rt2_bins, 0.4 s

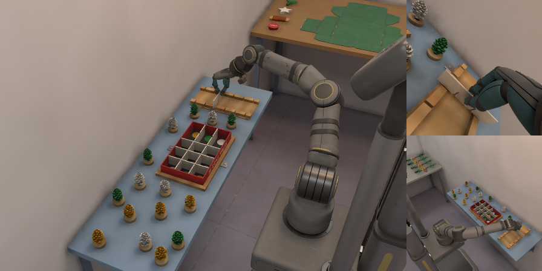R 496 -353 48, 6 0 -100, 100 1 6, 0, tips 13 32 104, 18 43 105, 4 43 105. Base. Camera 13 876 966, 31 -69 -65, -91 -41 0

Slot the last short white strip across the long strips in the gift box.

0 122 154 160 126 127 166 254 128 128 128 128 128 128 128 128 128 128 128 128
